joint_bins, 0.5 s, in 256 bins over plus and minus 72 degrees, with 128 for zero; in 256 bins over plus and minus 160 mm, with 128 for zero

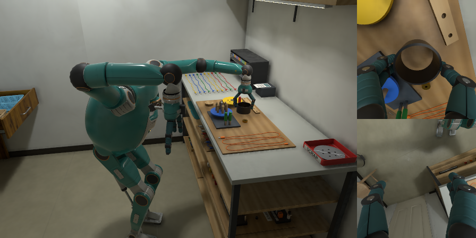R joints 51 132 -25 101 -52 90 96, 367 -485 296, 0 0 -100, 0 100 0, 126, tips 0 -75 146, 12 74 147, -12 74 147. L joints 94 63 -64 59 -92 89 3, 633 371 69, 0 0 -100, 97 -24 1, 84, tips 0 53 146, 12 -48 147, -12 -48 147. Torso joints 405. Base. Camera 569 -1283 785, -20 87 -45, 98 21 -2

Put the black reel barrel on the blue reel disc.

128 128 128 128 128 128 128 255 128 128 128 128 128 128 128 128 128 138 142 134 154 135 145 160 140 128 128 128 128 128 128 128 128 128 128 128 128 128
